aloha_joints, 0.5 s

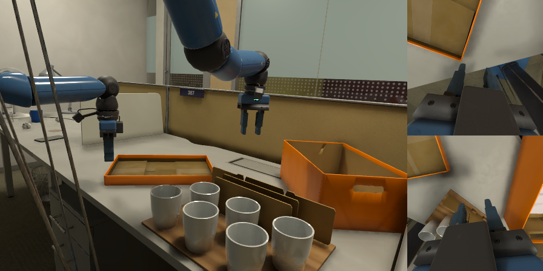R joints -1 35 61 0 -96 -40, 636 -207 224, 0 0 -100, 65 -76 0, 40. L joints -9 -12 105 0 -93 -30, 356 173 123, 1 0 -100, -63 -77 0, 40. Torso joints 816. Base. Camera -186 -519 387, 84 51 -21, 53 -85 5
[-0.152, -0.213, 1.834, 0.003, -1.616, -0.532, 0.43, -0.014, 0.605, 1.065, 0.003, -1.669, -0.691, 0.43, 0.816, 0.000, 0.000, 0.000]

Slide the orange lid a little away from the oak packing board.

[-0.153, -0.214, 1.836, 0.002, -1.616, -0.531, 0.43, -0.014, 0.602, 1.070, 0.004, -1.670, -0.691, 0.43, 0.816, 0.072, -0.025, -0.118]
